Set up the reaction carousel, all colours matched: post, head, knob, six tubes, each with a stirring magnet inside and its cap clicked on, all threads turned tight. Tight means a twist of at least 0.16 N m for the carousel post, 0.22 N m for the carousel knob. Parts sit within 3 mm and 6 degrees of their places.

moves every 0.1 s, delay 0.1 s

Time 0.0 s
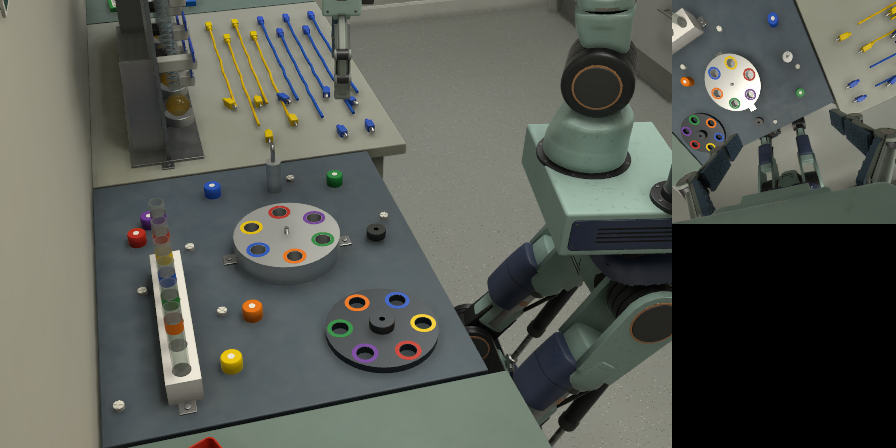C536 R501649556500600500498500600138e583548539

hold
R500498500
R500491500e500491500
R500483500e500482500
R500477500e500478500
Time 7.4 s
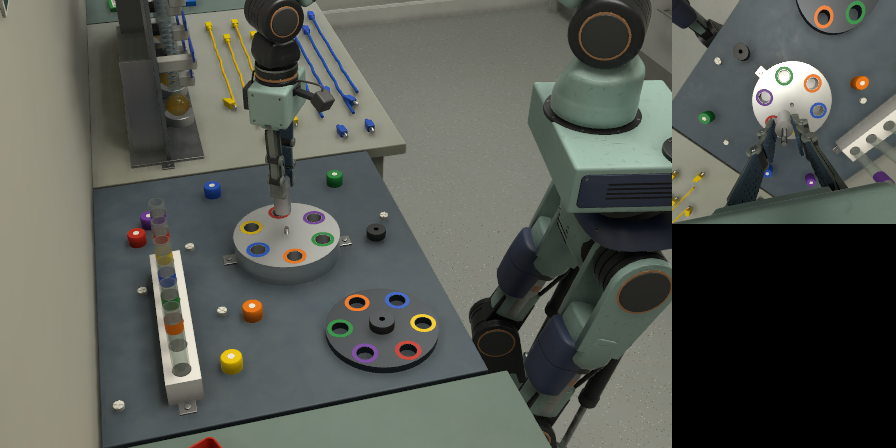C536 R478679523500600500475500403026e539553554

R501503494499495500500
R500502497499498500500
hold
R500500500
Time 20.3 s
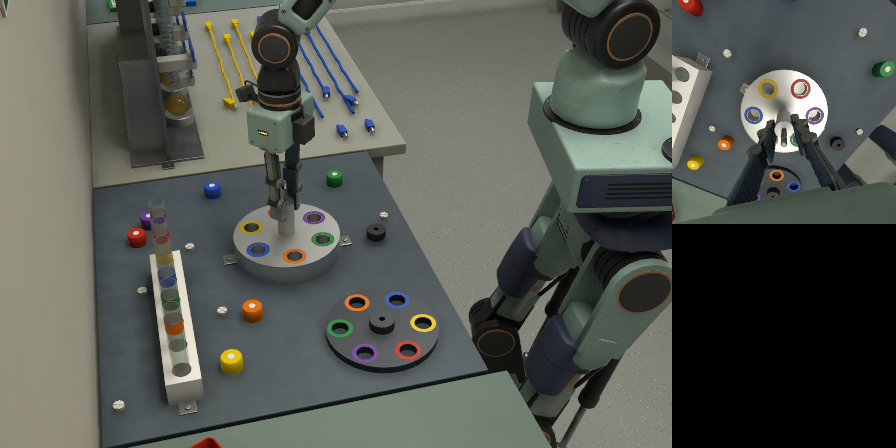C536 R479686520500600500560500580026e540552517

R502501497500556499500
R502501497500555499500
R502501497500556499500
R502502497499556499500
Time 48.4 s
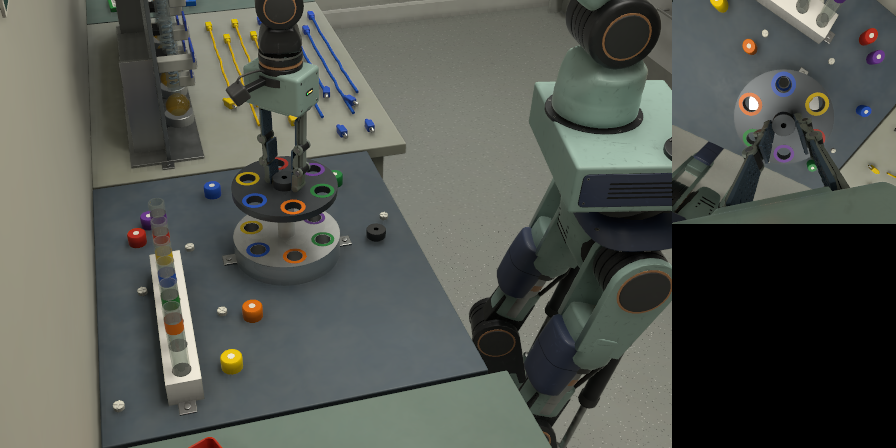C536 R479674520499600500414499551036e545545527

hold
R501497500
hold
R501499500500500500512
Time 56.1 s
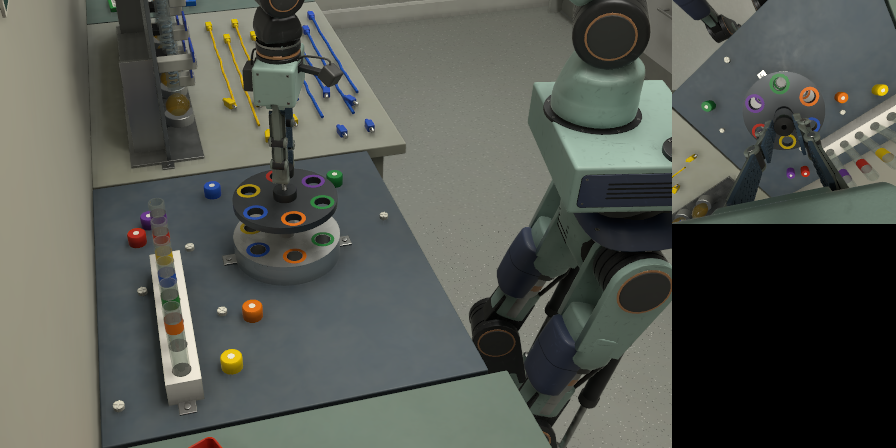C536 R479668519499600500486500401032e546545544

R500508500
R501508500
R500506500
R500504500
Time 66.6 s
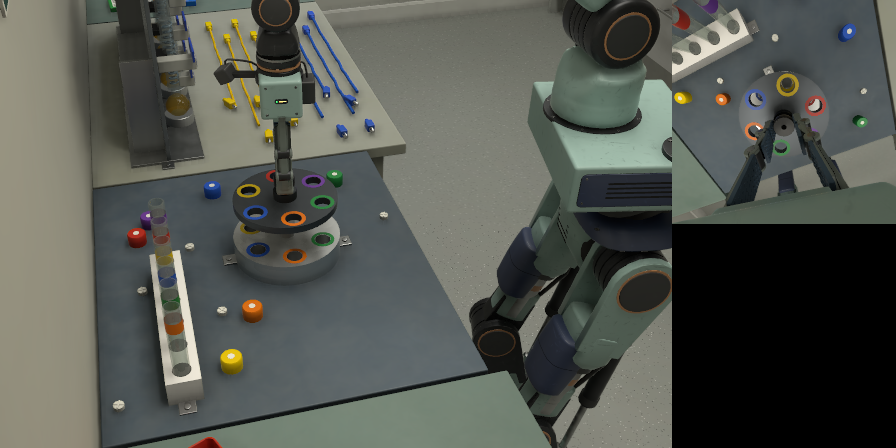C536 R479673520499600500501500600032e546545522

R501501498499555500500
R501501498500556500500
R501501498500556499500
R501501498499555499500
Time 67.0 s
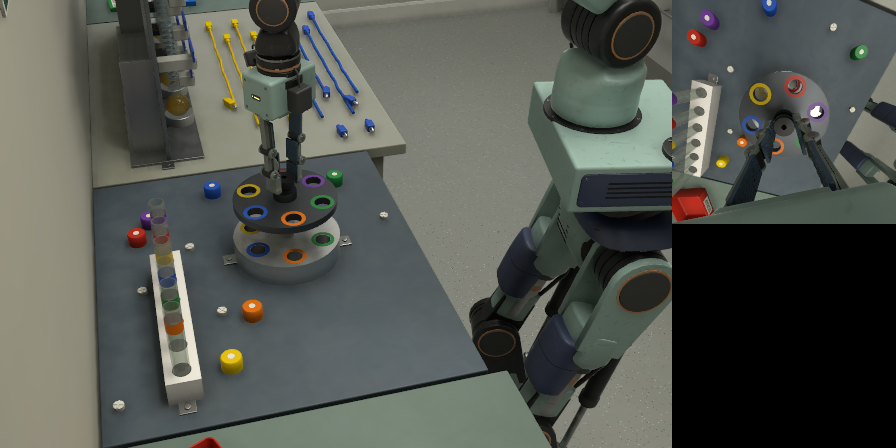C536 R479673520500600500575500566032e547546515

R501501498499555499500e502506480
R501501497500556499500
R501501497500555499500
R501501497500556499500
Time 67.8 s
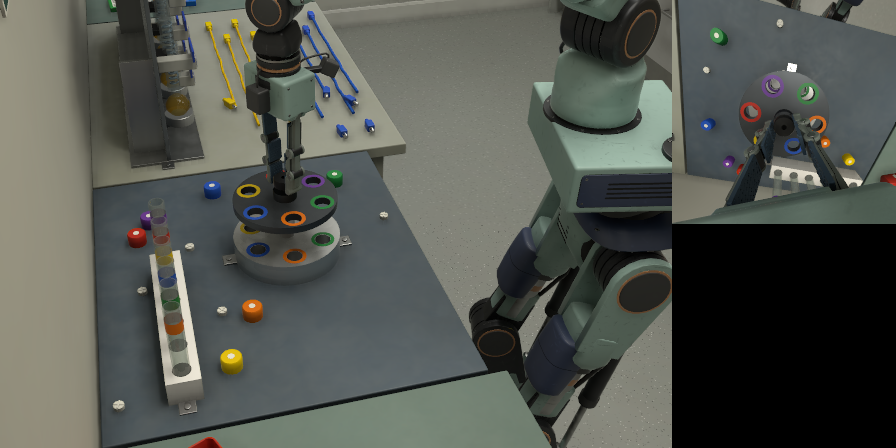C536 R478673520499600501558501418032e548552499

R501501497499552499500
R501501497499532499500
R501501497499512499500
hold
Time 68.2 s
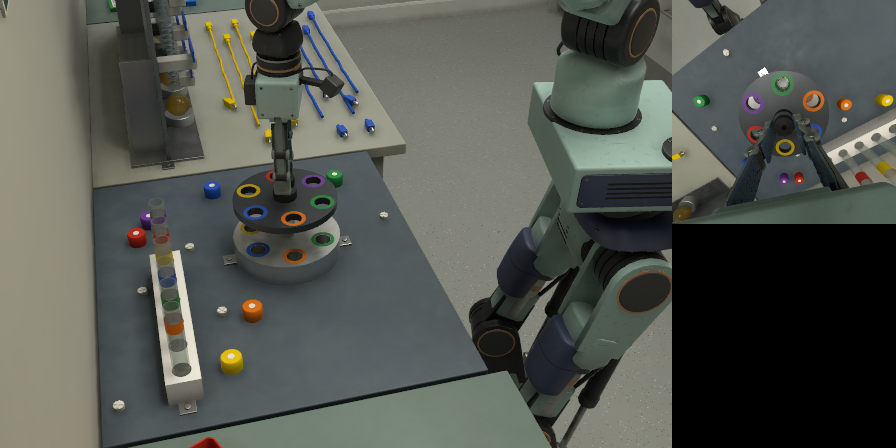C536 R478673520499600501493501400032e549555493

hold
R501501497499499499510
hold
hold
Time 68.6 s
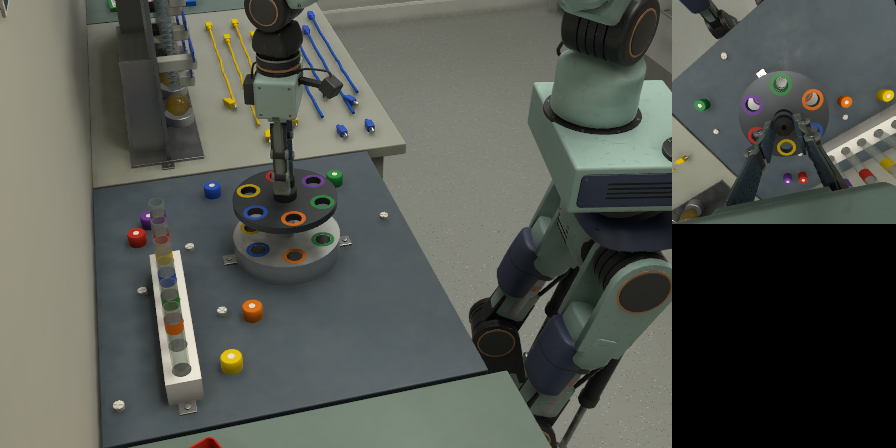C536 R478673519499600501491500400035e549555492

hold
R500501501500496500500
R500500501500477500500
R500500501500456500500
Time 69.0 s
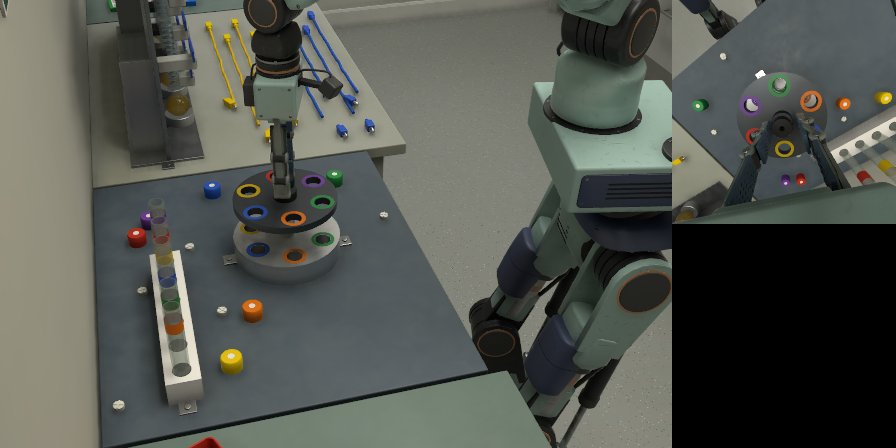C536 R479673519500600500494500400042e548555493

R500500500500446501500
R500500500500444501500
R500499500500445501500
R500499500499444500500
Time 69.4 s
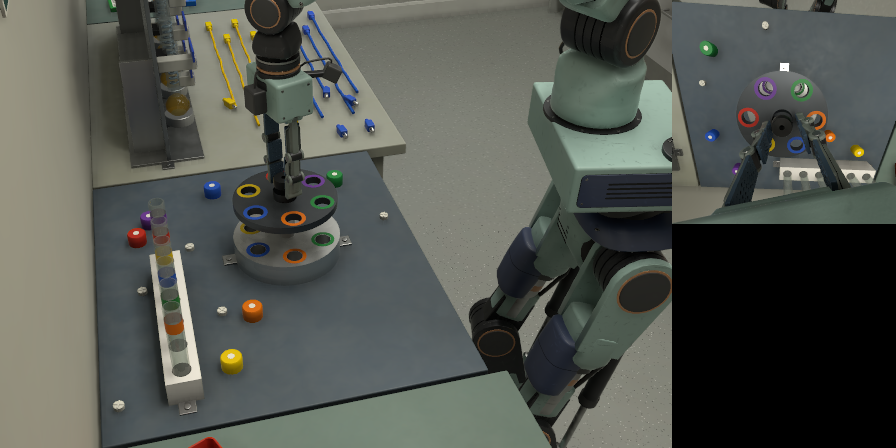C536 R479673519500600500562500422042e548551500

R500500500500445500500
R500500500500445501500
R500500500500445500500
R500499501500446500500
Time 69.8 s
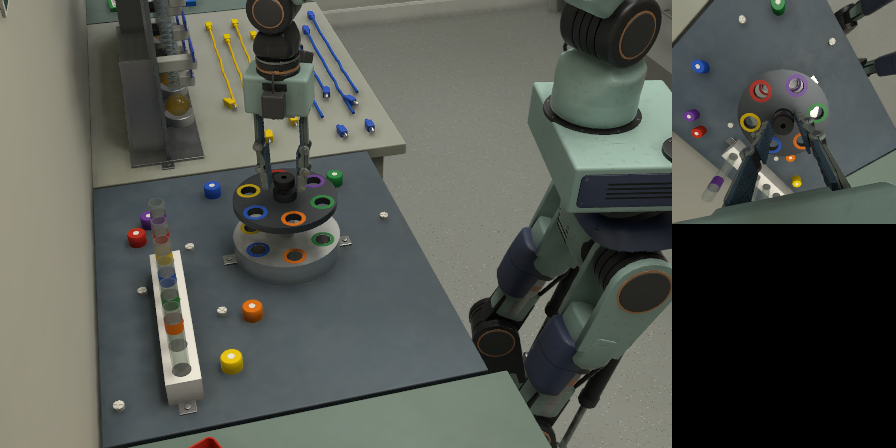C536 R479673519500600500600500495042e548548508

R500500500500445500500
R500500500499444500500
R500499500499444500500
R500499501500445501500
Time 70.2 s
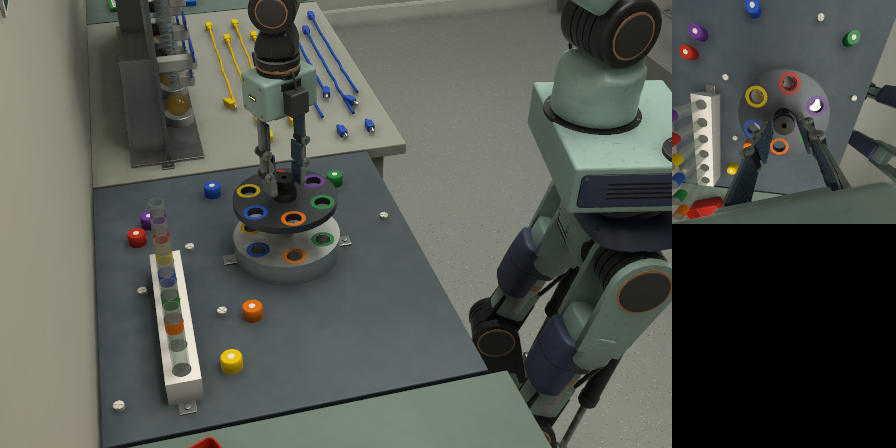C536 R479673519500600500571500570042e547546516

R500500500500444501500
R500500500500445500500
R500500500500444500500e498499512
R500500500500445500500
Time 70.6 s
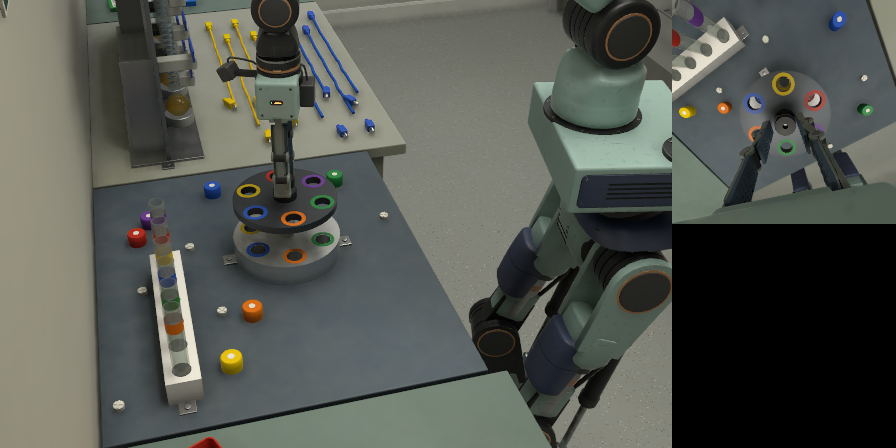C536 R479673519500600500495500600042e546545523

R500500500500444500500
R500500501500444500500
R500500501500445500500
R500500500500446500500
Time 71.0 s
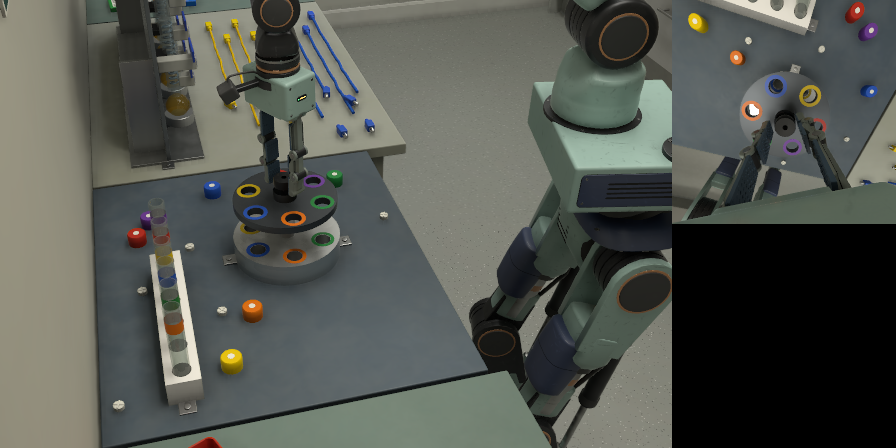C536 R479673519500600500422500563042e545545529

R500500500500444500500
R500500500500445500500
R500500500500446500500
R500500500500444500500
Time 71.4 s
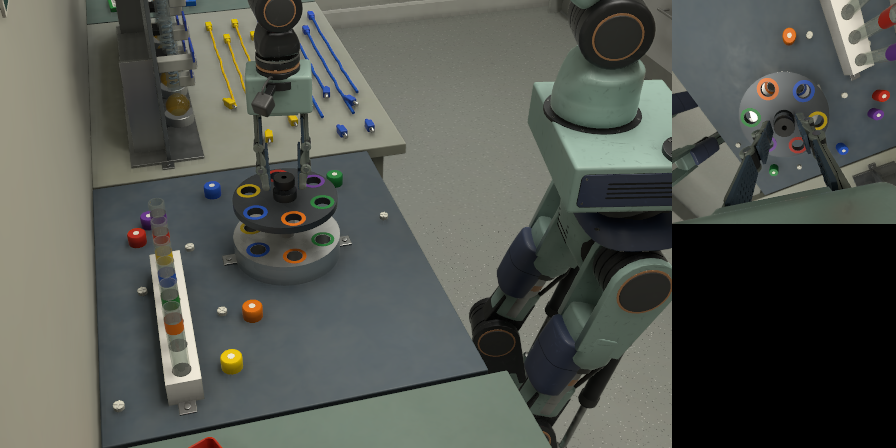C536 R479673519500600500401500485042e544546536

R500500500500445500500
R500500500500444500500
R500500500500445500500
R500501501500445500500
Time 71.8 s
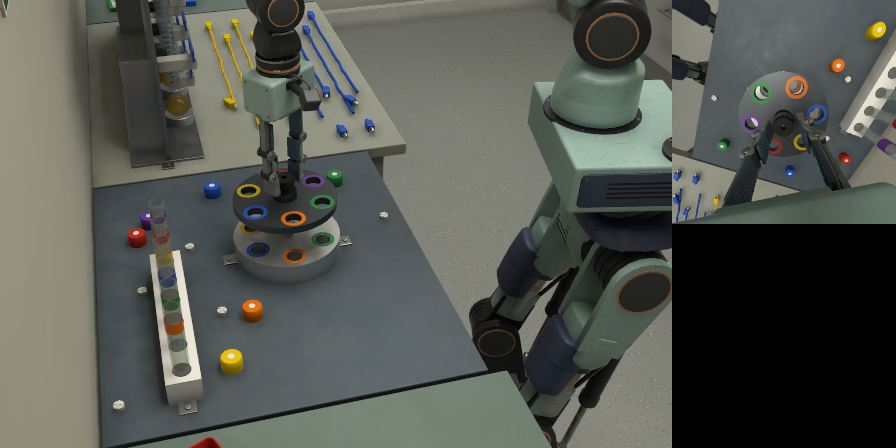C536 R479673519500600500445500417042e543547543

R500501501500445500500
R500500500500448500500
R500500500500467499500
hold
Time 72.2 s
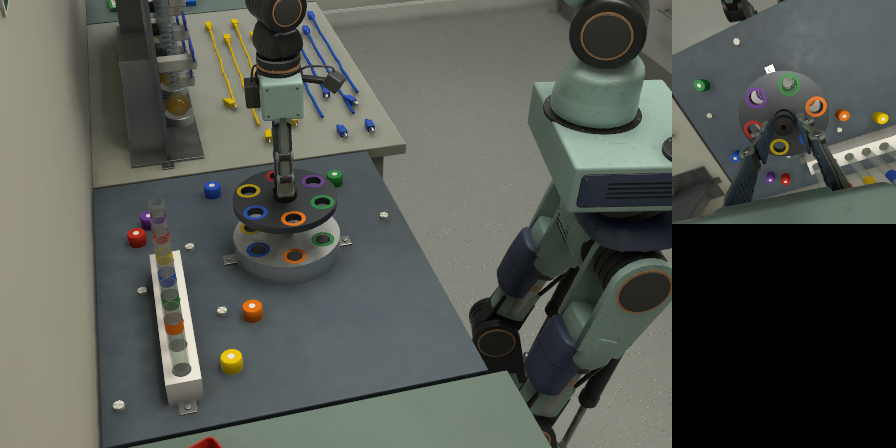C536 R479673519499600500522500403042e542550551

hold
R500500499500500500460
R500500500500500500460
R500500500500500500460
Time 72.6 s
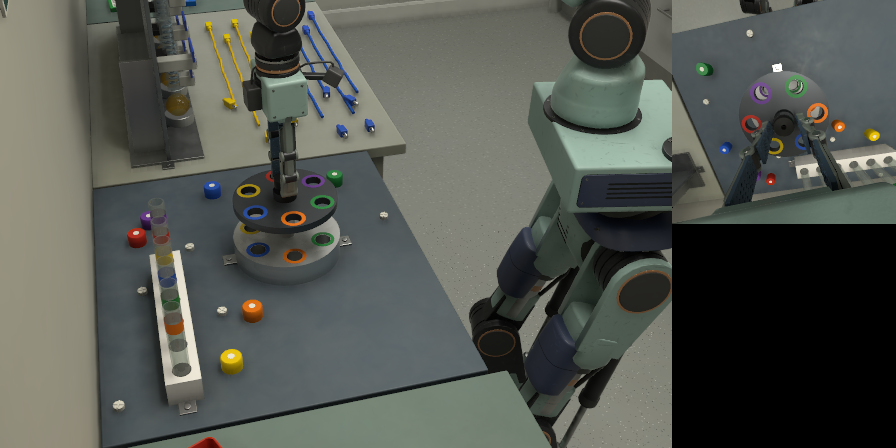C536 R479673519500600500532500405042e542550552

R500500500500500500465
hold
hold
R501500500499504500500
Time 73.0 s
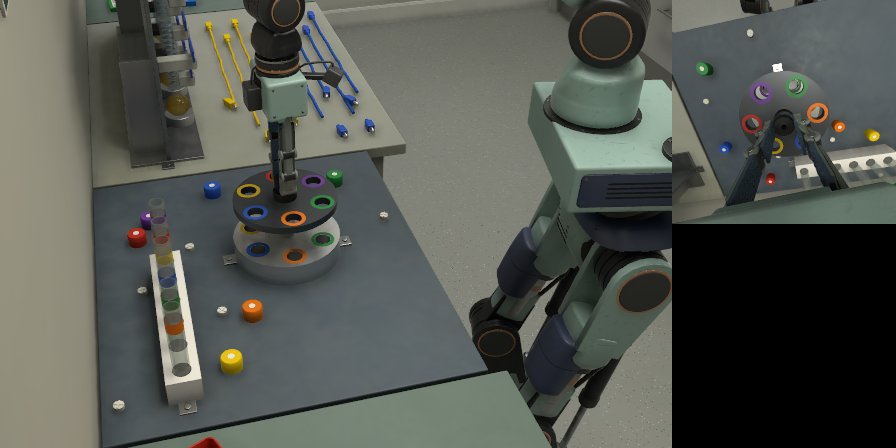C536 R479673519500600500533500405032e542550552

R501500500499524500500
R501500499500544500500
R501500499500554500500
R501500499500556500500
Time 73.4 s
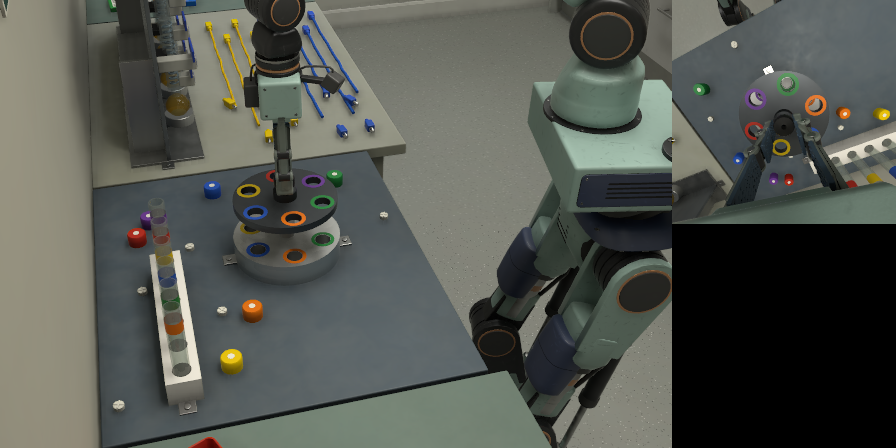C536 R479673519500600500499500400032e542549549

R501500499500556500500
R501500499500556500500
R501500499500555500500
R501500499500556500500
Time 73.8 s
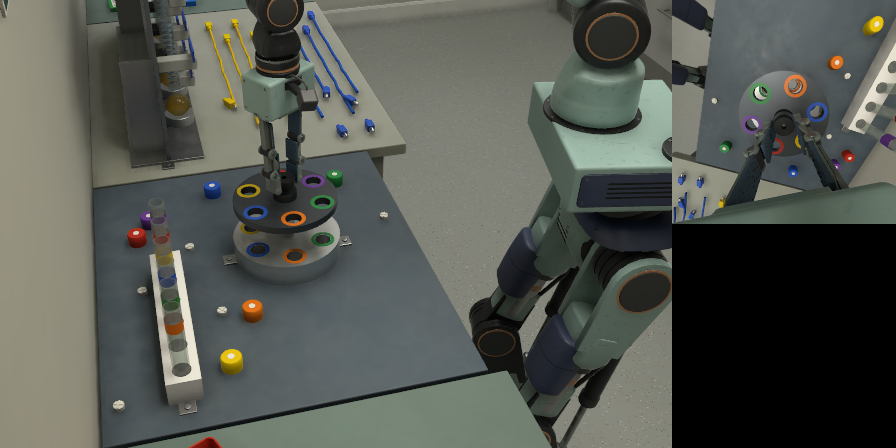C536 R479673519500600500426500433032e543547542

R501500498500557500500
R501500498500556500500
R500500498500556500500
R500500498500555500500
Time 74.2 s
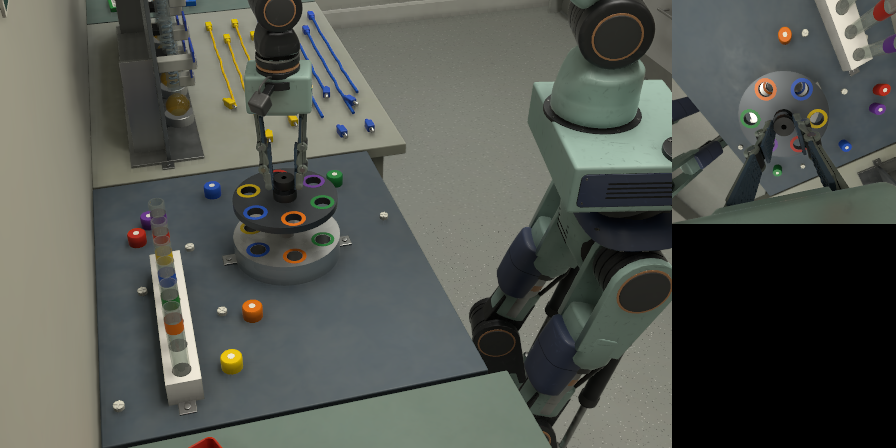C536 R479673519500600500401500512032e544546535

R500500498500556500500
R500500498500556500500
R500500498500557500500
R500501498500556500500
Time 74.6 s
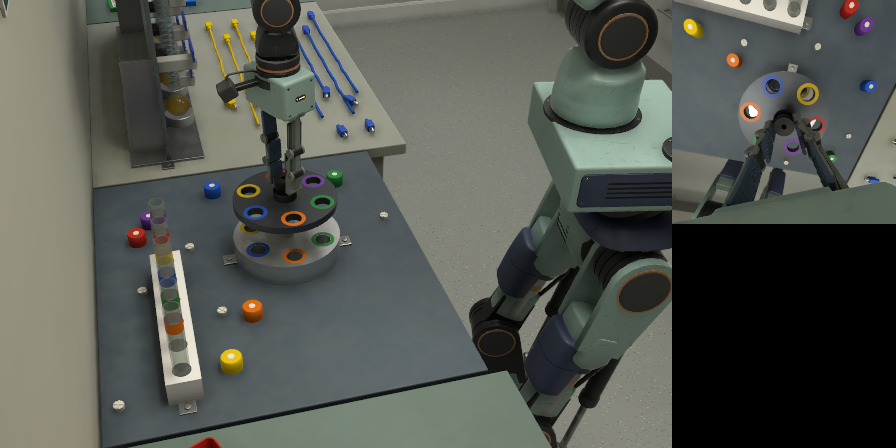C536 R479673519500600500442500581032e545545528

R500501498500555500500
R500501498500556500500
R500501498499555500500
R500501498499556499500
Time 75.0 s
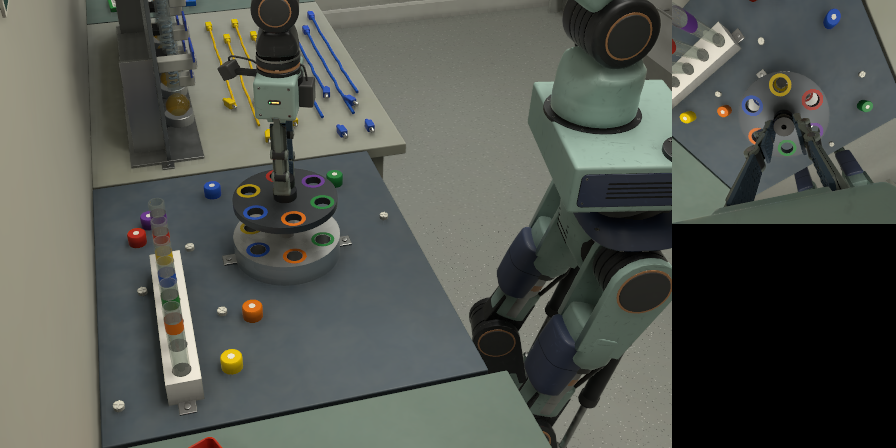C536 R479673519500600500521500598032e546545521

R500501498500555499500
R501501498500556500500
R501501498500555500500
R501501498500557499500
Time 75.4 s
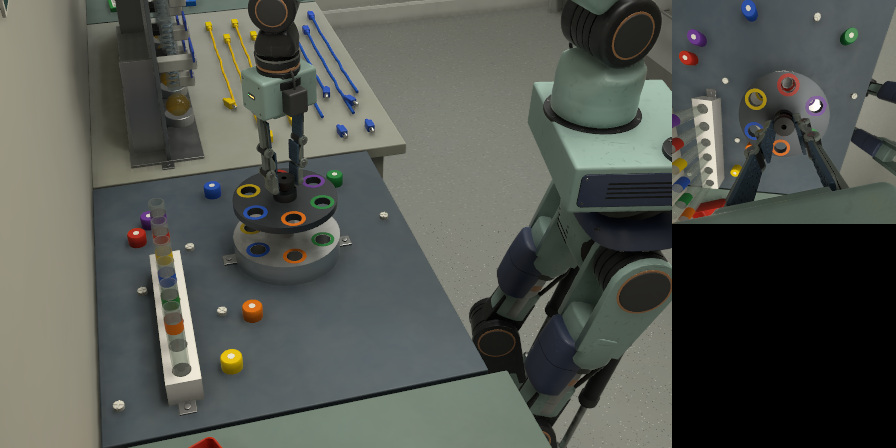C536 R479673520500600500586500550032e547546515

R501501498500556499500
R501501498499555499500
R501501498499556499500e501509479
R501502498500556499500
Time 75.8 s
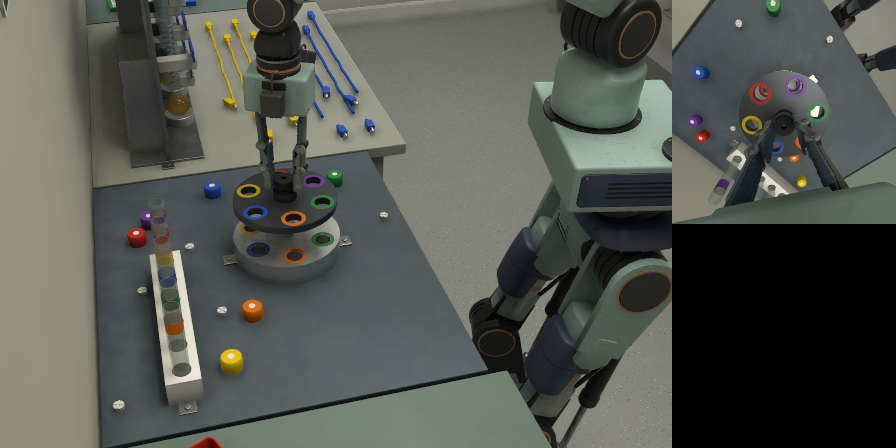C536 R478673520499600500595501469032e548548507

R501502497500556498500
R501502497499556498500
R501502497499556499500
R501502497500553499500
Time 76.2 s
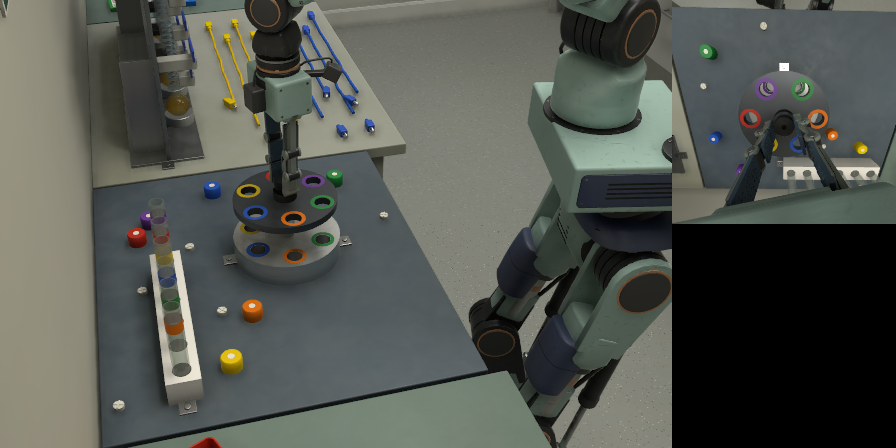C536 R478673520500600500541500409032e548552498

R501502497500532499500
R501502497499511499500
R501502497499502499500
hold
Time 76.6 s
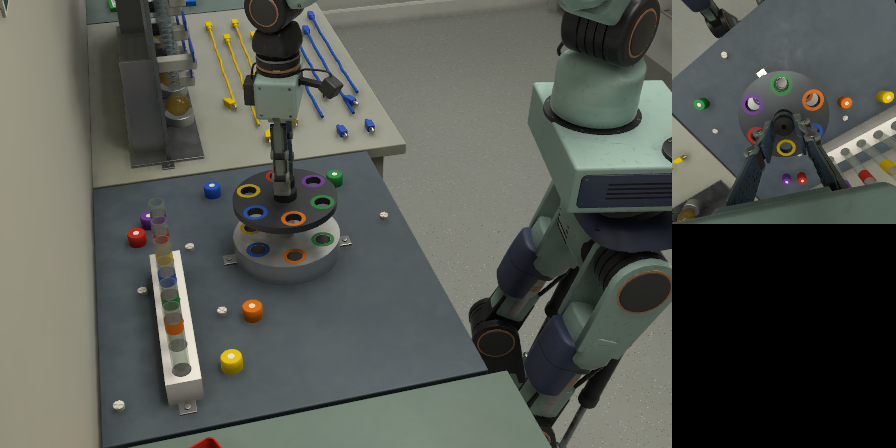C536 R478673520499600500492500400032e548555494

hold
R501502497499499500510
hold
hold
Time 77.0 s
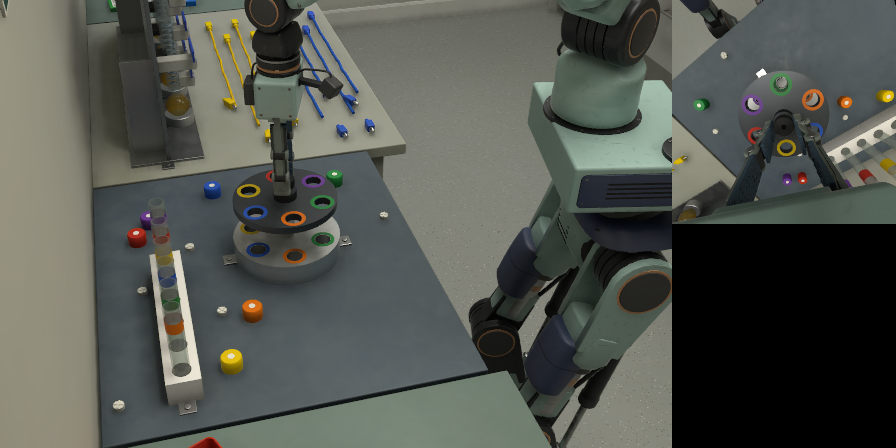C536 R479673520499600500491500400035e548555494

R500501499500500499500
R500500501500496500500
R500499501500477500500
R500499500500456500500
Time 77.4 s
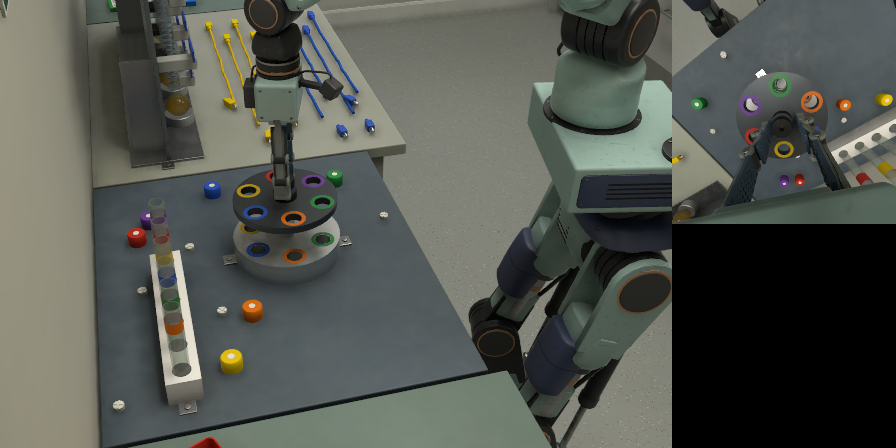C536 R479673519500600500498500400042e548555494

R500500500500446501500
R500500500500445501500
R500499501500445500500
R500499501500445500500
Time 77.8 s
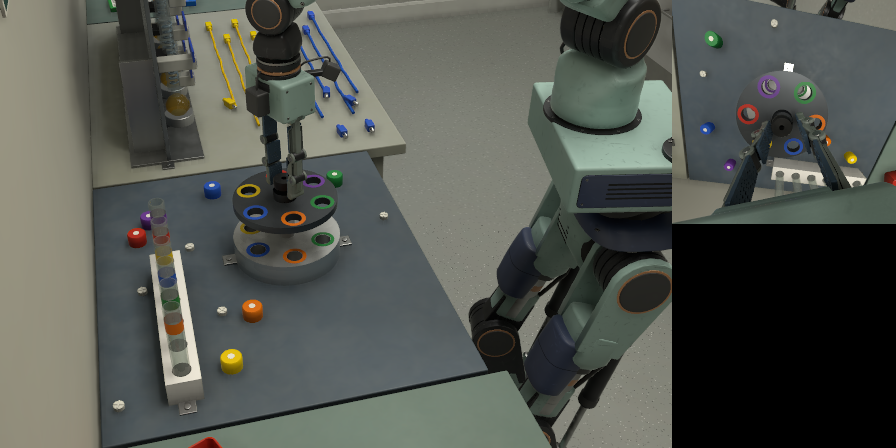C536 R479673519500600500570500429042e548551501

R500500500499445501500
R500500500499445501500
R500500500500445500500
R500500500500445500500
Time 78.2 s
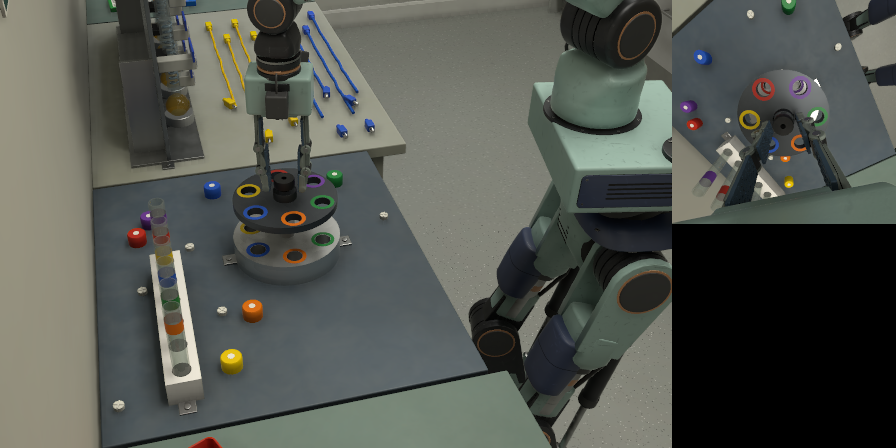C536 R479673519500600500600500504042e547548509

R500500500500444501500
R500499501500445501500
R500499500500445500500
R500500500500444500500
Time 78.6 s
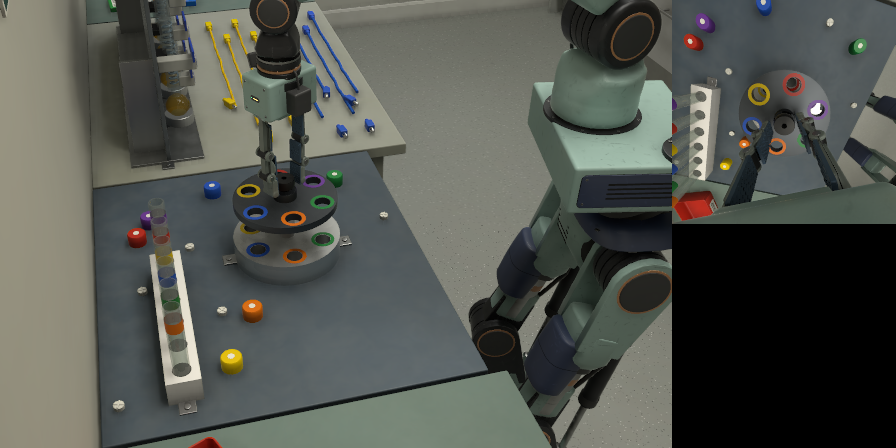C536 R479673519500600500564500577042e547546517

R500501500500444500500
R500500500500444500500
R500499500500444500500
R500500500500444500500
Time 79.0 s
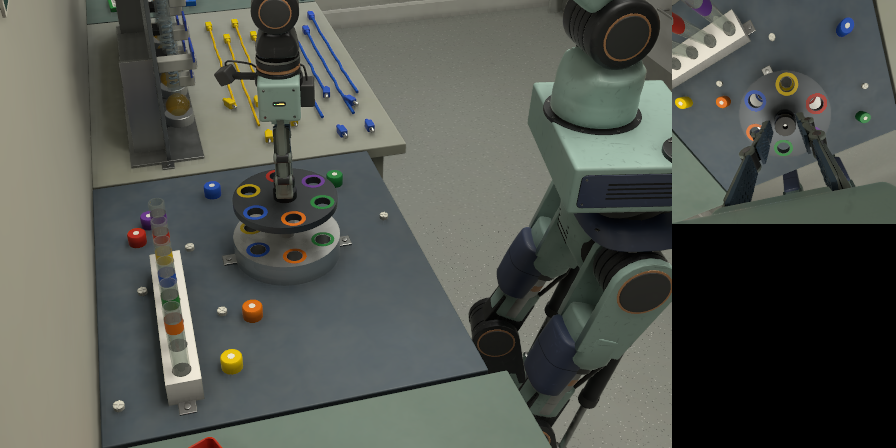C536 R479673519500600500486500599042e546546524

R500500501500444500500
R500500501500446500500
R500500500500445500500
R500500500500444500500
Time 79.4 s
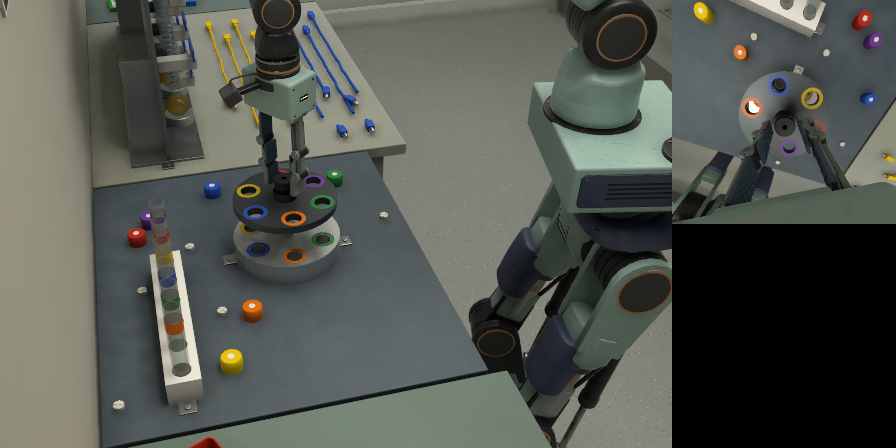C536 R479673519500600500417500556042e545545531

R500500500500444500500
R500500500500445500500
R500500500500444500500
R500501500500445500500
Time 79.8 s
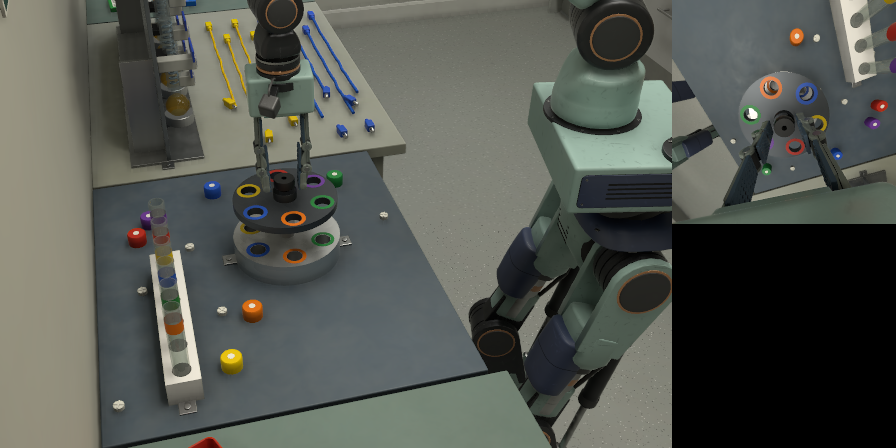C536 R479673519500600500403500476042e544546538

R500501501500444500500
R500500500500444500500
R500500500500445500500
R500500500500445499500e497505515
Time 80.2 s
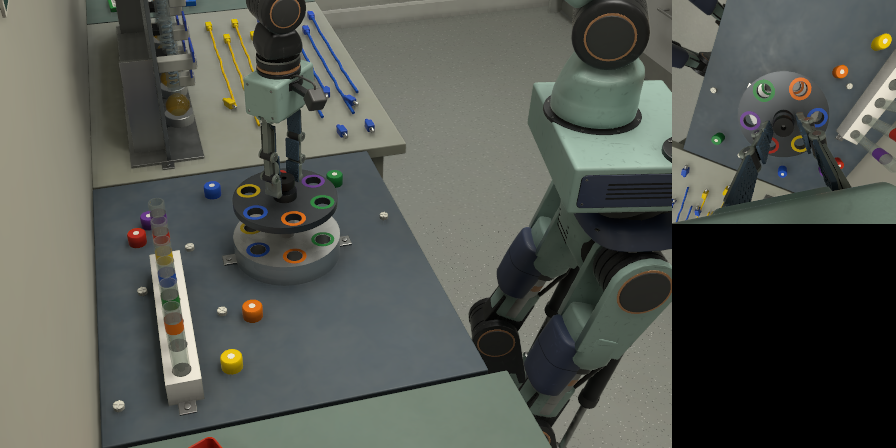C536 R479673519500600500454500411042e543548545

R500500501500444499500
R500500500500449500500
R500500500500469500500e498506515
R500500500500489500500
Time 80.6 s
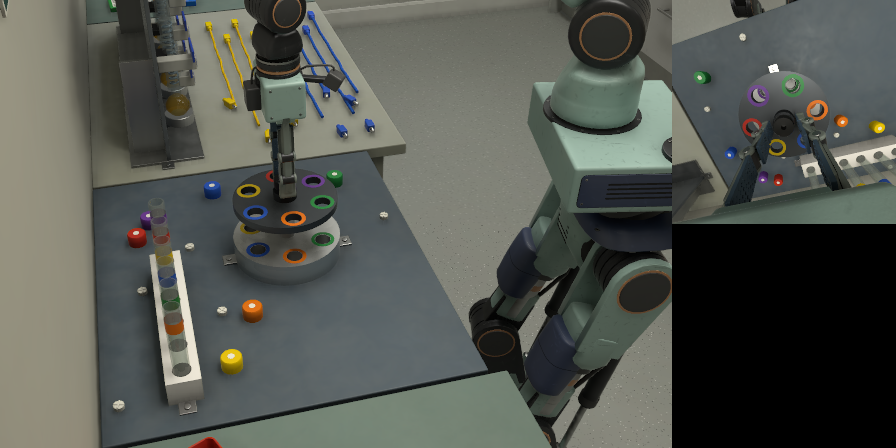C536 R479673519500600500529500404042e542550552

hold
R500500500499500500460
R500500500499500500460
R500500500500500500460
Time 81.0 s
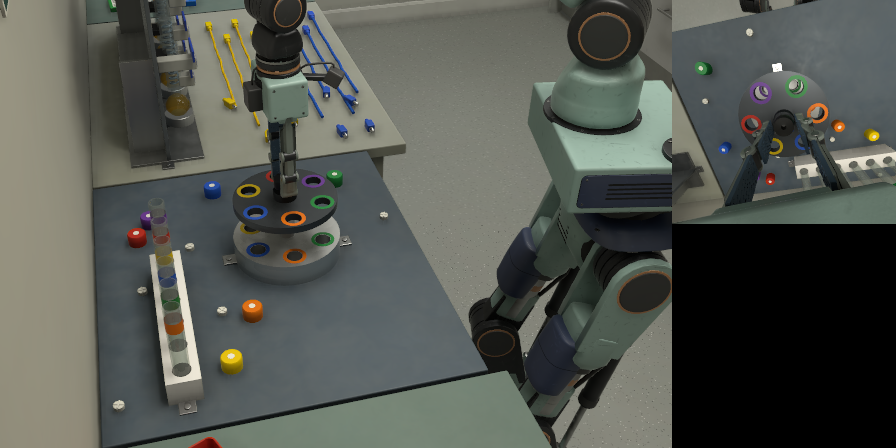C536 R479673519500600500533500406035e541551554

hold
hold
hold
R500500500500504500500
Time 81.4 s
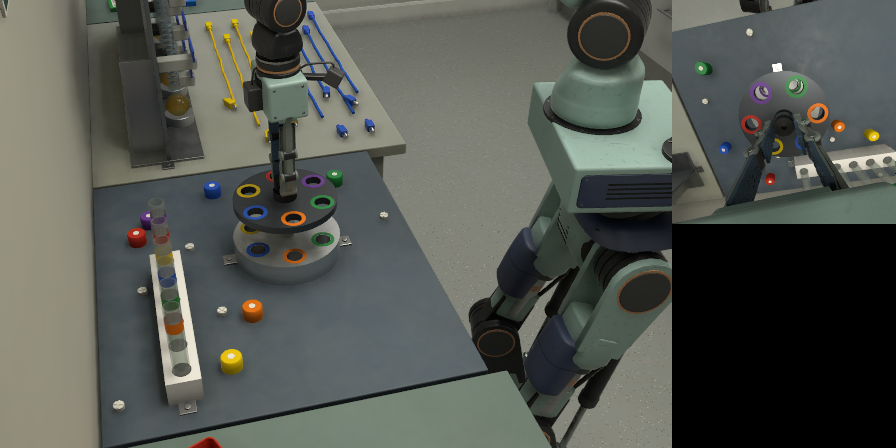C536 R479673519500600500533500406032e541551555

R500500499500523500500
R500500499500543500500
R500500499500552500500
R500500499500554500500
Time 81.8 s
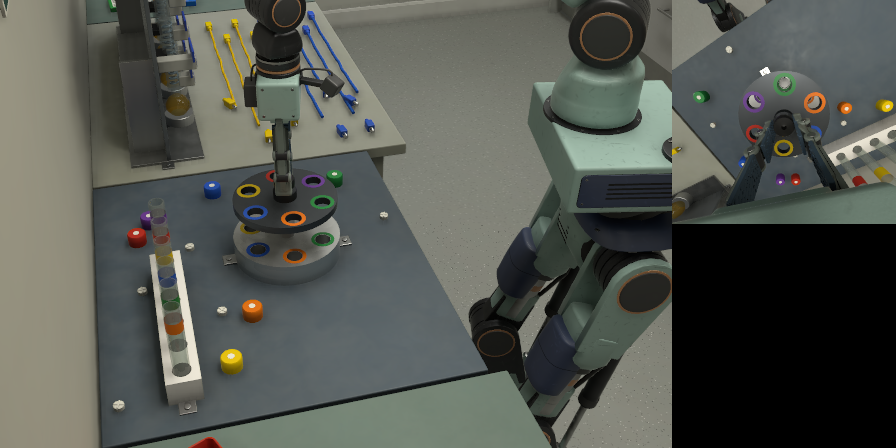C536 R479673519500600500490500401032e542550551

R500500499500554500500
R500500499500554500500
R500500499500554500500
R501500499500553500500
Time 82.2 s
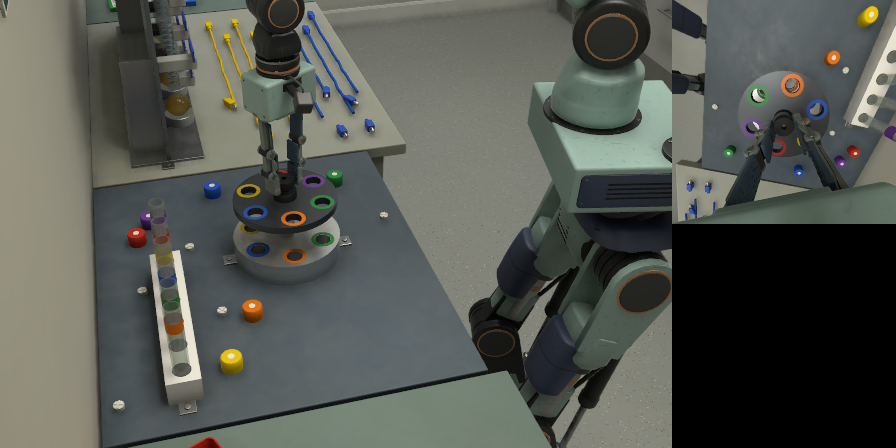C536 R479673519500600500420500439032e543548544

R501500499500554500500
R500500499500554500500
R500500499500553500500
R500500498500554500500
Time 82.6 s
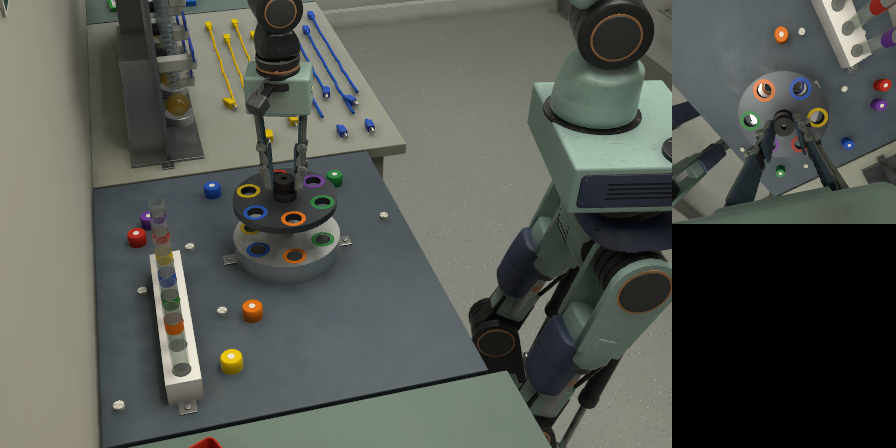C536 R479673519500600500401500515032e544546537

R501500498500555500500
R501500498500554500500
R500500498500553500500
R500500498500553500500
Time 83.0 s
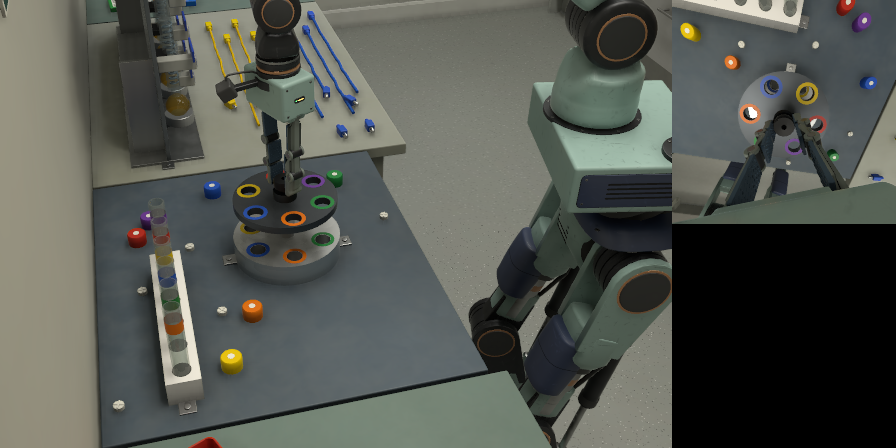C536 R479673519500600500444500583032e545545530

R500501498499554500500
R501501498499554500500
R501501498500554500500
R501501498499553499500
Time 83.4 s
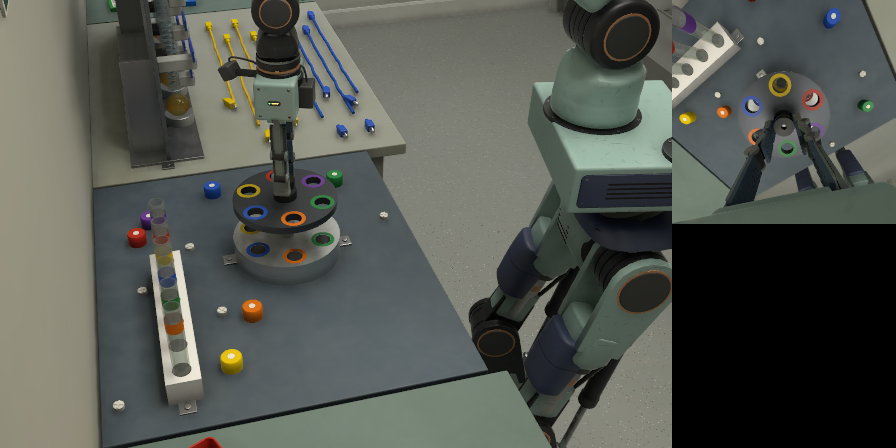C536 R479673519500600500521500598032e546545524

R501501498499554499500e501502481
R501501498500554500500
R501501498500554500500
R501501498500554499500
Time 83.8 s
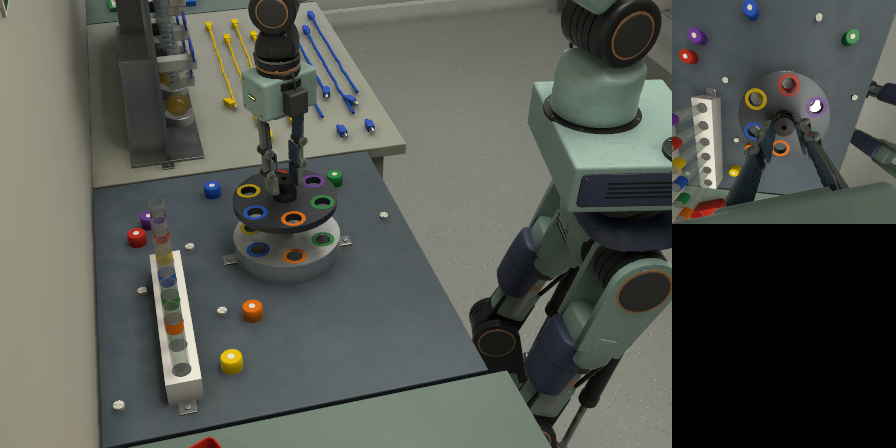C536 R479673520500600500586500551032e546546516

R501501498499554499500
R501501498500553499500
R501501497500554499500
R501501497500554499500
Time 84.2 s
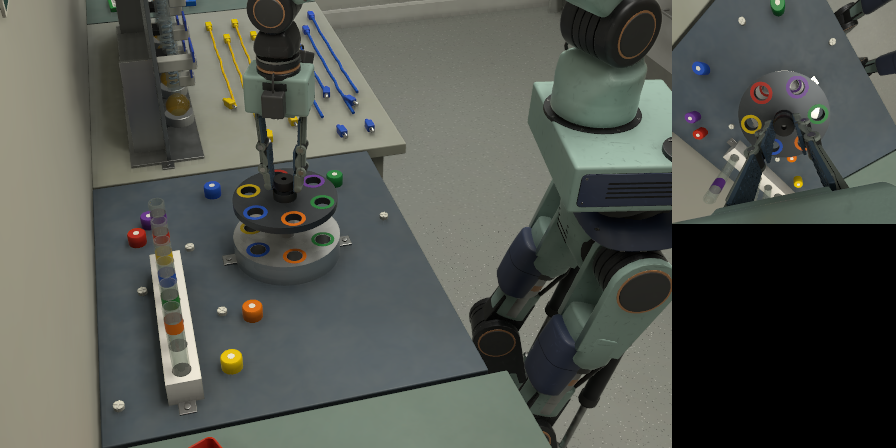C536 R478673520499600500596501473032e547548509

R501502497499554499500
R501502498499554499500
R502502499500555498500
R503502499500551498500
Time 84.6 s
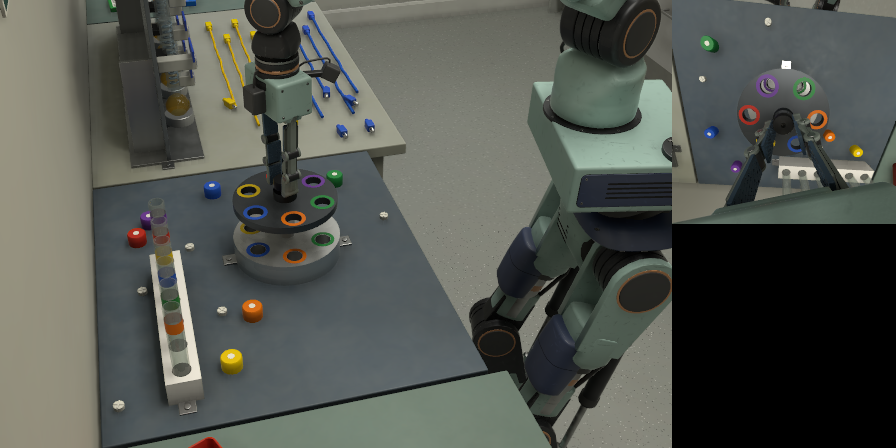C536 R478673519499600500548500412032e548551501

R504502499500533499500
R504502498500513499500
hold
hold
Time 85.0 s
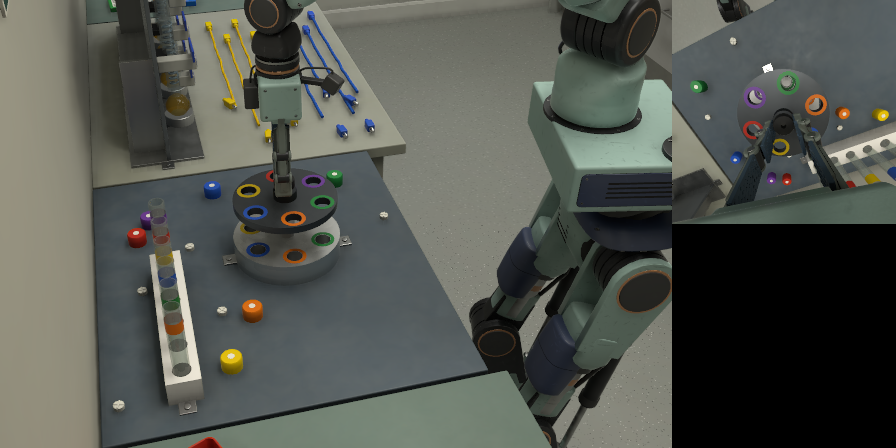C536 R478673520499600500511500401032e548553497

R503501498500501499512
hold
hold
R501501500
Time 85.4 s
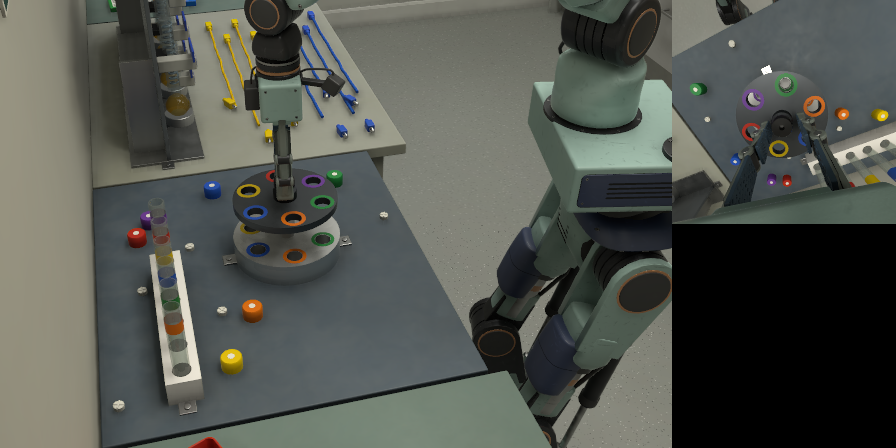C536 R479673519500600500510500401044e548553496

hold
hold
hold
R500494501500500500489
R499487499500497500500
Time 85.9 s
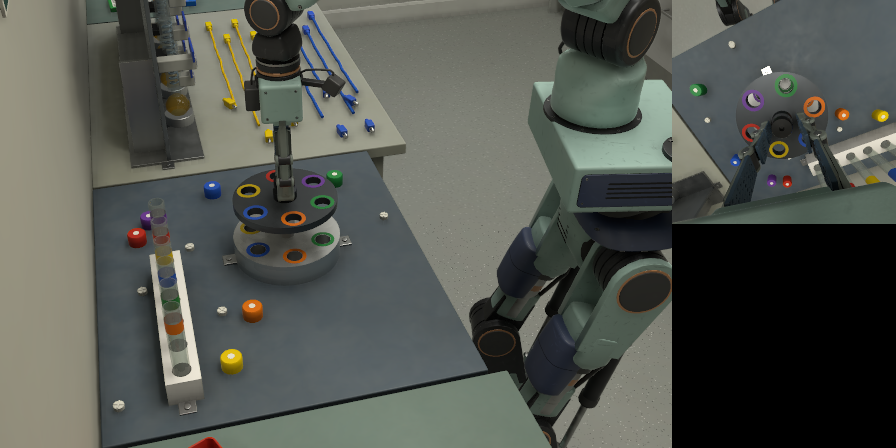C536 R479674519500600500510500401044e548553496

R496481491500482499500
R491479480500465497500
R486481470501456497500
R484488470502453497500
